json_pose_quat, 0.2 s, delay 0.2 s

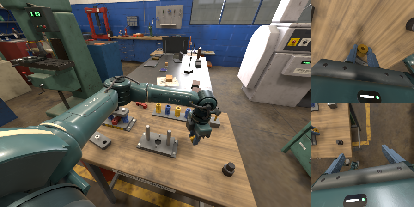R 418 -280 243, 40 17 -90, 38 -92 0, 110. L 484 66 56, 0 1 -100, -78 -63 -1, 29. Base. Camera 105 44 488, 71 41 -57, 50 -86 0
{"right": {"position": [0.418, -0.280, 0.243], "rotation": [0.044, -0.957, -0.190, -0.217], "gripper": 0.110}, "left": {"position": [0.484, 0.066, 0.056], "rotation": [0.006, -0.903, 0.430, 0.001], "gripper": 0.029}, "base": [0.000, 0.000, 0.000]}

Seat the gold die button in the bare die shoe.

{"right": {"position": [0.417, -0.280, 0.243]}, "left": {"position": [0.460, 0.047, 0.059], "rotation": [-0.062, -0.885, 0.442, -0.129], "gripper": 0.020}}
